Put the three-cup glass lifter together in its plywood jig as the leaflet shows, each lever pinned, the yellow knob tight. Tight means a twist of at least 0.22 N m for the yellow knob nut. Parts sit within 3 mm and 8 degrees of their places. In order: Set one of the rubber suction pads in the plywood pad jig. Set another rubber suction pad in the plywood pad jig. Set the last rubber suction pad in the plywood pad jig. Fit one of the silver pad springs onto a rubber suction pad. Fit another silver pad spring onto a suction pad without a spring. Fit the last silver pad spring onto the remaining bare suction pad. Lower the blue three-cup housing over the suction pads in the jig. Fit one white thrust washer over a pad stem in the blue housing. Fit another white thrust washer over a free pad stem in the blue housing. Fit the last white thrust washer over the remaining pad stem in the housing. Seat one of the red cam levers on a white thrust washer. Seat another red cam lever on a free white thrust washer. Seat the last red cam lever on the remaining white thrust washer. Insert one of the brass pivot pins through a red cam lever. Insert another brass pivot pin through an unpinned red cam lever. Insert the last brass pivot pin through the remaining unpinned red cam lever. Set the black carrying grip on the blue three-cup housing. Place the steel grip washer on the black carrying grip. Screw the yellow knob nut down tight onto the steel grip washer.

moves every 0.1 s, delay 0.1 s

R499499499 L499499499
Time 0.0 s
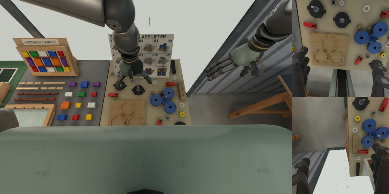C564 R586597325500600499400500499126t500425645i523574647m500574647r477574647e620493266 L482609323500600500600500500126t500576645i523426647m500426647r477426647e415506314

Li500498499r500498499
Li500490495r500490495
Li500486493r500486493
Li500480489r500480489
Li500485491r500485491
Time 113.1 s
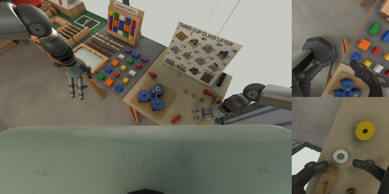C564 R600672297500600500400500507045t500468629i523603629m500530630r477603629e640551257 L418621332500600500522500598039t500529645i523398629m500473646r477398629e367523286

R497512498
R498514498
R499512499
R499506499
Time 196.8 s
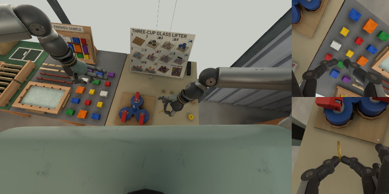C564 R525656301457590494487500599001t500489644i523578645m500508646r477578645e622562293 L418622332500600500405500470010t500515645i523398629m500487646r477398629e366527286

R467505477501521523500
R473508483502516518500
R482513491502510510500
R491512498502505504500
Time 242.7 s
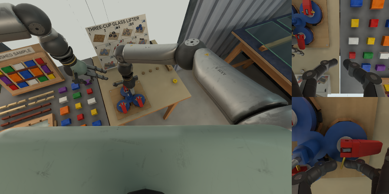C564 R472666343501600500460500592012t500485629i523598633m500514631r477602629e535566321 L419621332500600500405500470010t500515645i523398629m500487646r477398629e367527286

hold
R501500498499501503500i500507494
R501500498497503507500m500498500
R501500498496505509500i500504496
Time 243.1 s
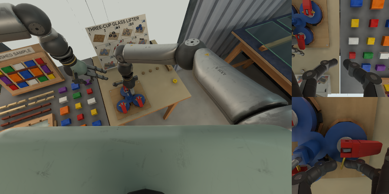C564 R471666342501600500460500592012t500485629i523598633m500514631r477602629e536566321 L419621332500600500405500470010t500515645i523398629m500487646r477398629e367527286

R501499498497505509500i500501499
R501499499497505509500
R500499498497505510500i500503497
R500500498497505510500i500503497m500498499e522506500
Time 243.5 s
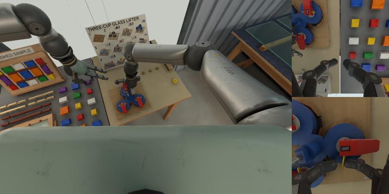C564 R471665342486599495467500594012t500485629i523601631m500514631r477602629e546569322 L419621332500600500405500470010t500515645i523398629m500487646r477398629e367527285

R500500499497505510500
R501499499498503507500
Rm500498499
hold
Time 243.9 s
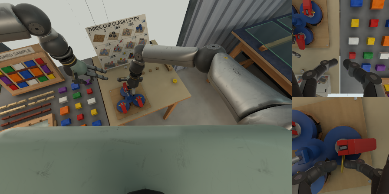C564 R470665342473596492473500596011t500485629i523601631m500514631r477602629e555572322 L419621332500600500405500470010t500515645i523398629m500487646r477398629e367527285

hold
hold
R500499499i500502498m500499500
R500499501t500502499i500501499m500497499r500499501
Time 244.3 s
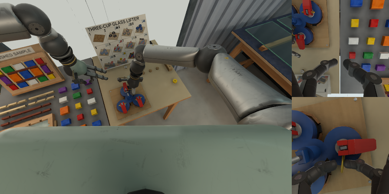C564 R471666342473596492473500596011t500485629i523601631m500514630r477602629e555572322 L419621332500600500405500470010t500515645i523398629m500487646r477398629e367527285

Rt500504498i500498502m500494497r500496504
R500499502i500497503m500495498r500494505
R500500502t500503499i500496503m500495498r500494505
R501499501t500503499i500495504m500495498r500494505
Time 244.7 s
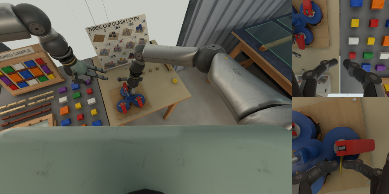C564 R470666343473596492473500596006t500487628i523599633m500510629r477599632e554572322 L419621332500600500405500470010t500515645i523398629m500487646r477398629e367527286

Rt500503499i500494504m500495498r500493505
Ri500493505
R501499499t500503499r500494504
Ri500494504m500495498r500493504
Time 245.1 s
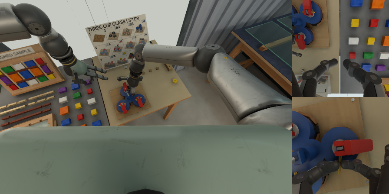C564 R470666344473596492473500596002t500489627i523592638m500508629r477591638e554572322 L419621332500600500405500470010t500515645i523398629m500487646r477398629e367527286

Rt500503499r500493504
Rm500494497
R501499499500500499500t500503499i500498501m500493497r500495502
R501498499501499496500t500504499m500493496r500496502
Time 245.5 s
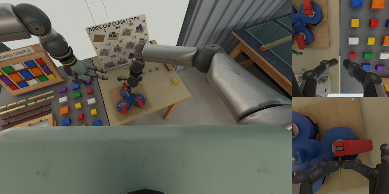C564 R470666344473596492474500596001t500490627i523586642m500508629r477584642e554572322 L419621332500600500405500470010t500515645i523398629m500487646r477398629e367527286

R500498499503497493500r500496502
R499497500503496491500i500498501m500493496r500496502
R499497500503496491500r500497501
R499497500503496491500
